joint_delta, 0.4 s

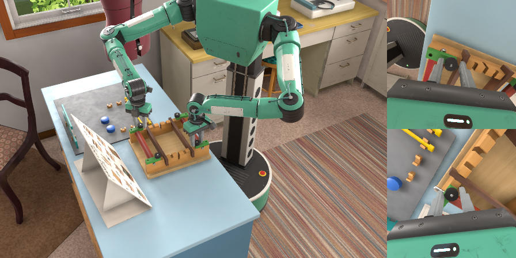R joints 68 42 -86 100 72 -82 -135, 568 -196 110, 0 0 -100, -24 97 0, 33. L joints 71 30 -92 103 71 -83 143, 528 88 111, 0 0 -100, 93 -36 0, 33. Torso joints 780. Base. Camera 1602 760 1267, -64 -41 -65, -54 84 0

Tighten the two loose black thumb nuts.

R508500491499506502443492 L498500503500498499559492
